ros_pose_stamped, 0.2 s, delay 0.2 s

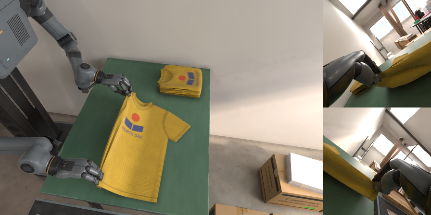R 542 -386 104, 57 0 -82, 82 -1 57, 0, tips 17 36 124, 24 51 125, 6 53 126, -13 48 121. L 550 27 106, 58 0 -82, -82 -2 -58, 0, tips 17 -36 124, 24 -52 125, 6 -53 125, -13 -48 121. Base. Camera 799 -641 858, -7 62 -78, 99 14 2
right_pose: {position: {x: 0.5418, y: -0.3862, z: 0.1037}, orientation: {x: 0.677, y: 0.672, z: 0.212, w: 0.214}}
right_gripper: {position: 0.0000}
right_thumb: {thumb_x: 0.0166, thumb_y: 0.0357, thumb_z: 0.1240}
right_index: {index_x: 0.0238, index_y: 0.0510, index_z: 0.1251}
right_middle: {middle_x: 0.0056, middle_y: 0.0534, middle_z: 0.1261}
right_ring: {ring_x: -0.0127, ring_y: 0.0482, ring_z: 0.1214}
left_pose: {position: {x: 0.5504, y: 0.0267, z: 0.1061}, orientation: {x: -0.681, y: 0.667, z: -0.217, w: 0.210}}
left_gripper: {position: 0.0002}
left_thumb: {thumb_x: 0.0166, thumb_y: -0.0357, thumb_z: 0.1240}
left_index: {index_x: 0.0239, index_y: -0.0521, index_z: 0.1254}
left_middle: {middle_x: 0.0056, middle_y: -0.0528, middle_z: 0.1251}
left_ring: {ring_x: -0.0126, ring_y: -0.0480, ring_z: 0.1214}
base: {forward: 0.0000, left: 0.0000, turn_left: 0.000}

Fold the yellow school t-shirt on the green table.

right_pose: {position: {x: 0.5392, y: -0.3865, z: 0.1019}, orientation: {x: 0.676, y: 0.672, z: 0.212, w: 0.214}}
right_gripper: {position: 0.0003}
right_thumb: {thumb_x: 0.0235, thumb_y: 0.0788, thumb_z: 0.1002}
right_index: {index_x: 0.0216, index_y: 0.0241, index_z: 0.1109}
right_middle: {middle_x: 0.0056, middle_y: 0.0377, middle_z: 0.1174}
right_ring: {ring_x: -0.0122, ring_y: 0.0481, ring_z: 0.1214}
left_pose: {position: {x: 0.5481, y: 0.0273, z: 0.1033}, orientation: {x: -0.681, y: 0.667, z: -0.216, w: 0.210}}
left_gripper: {position: 0.0000}
left_thumb: {thumb_x: 0.0230, thumb_y: -0.0793, thumb_z: 0.0994}
left_index: {index_x: 0.0218, index_y: -0.0244, index_z: 0.1111}
left_middle: {middle_x: 0.0056, middle_y: -0.0389, middle_z: 0.1172}
left_ring: {ring_x: -0.0122, ring_y: -0.0486, ring_z: 0.1213}
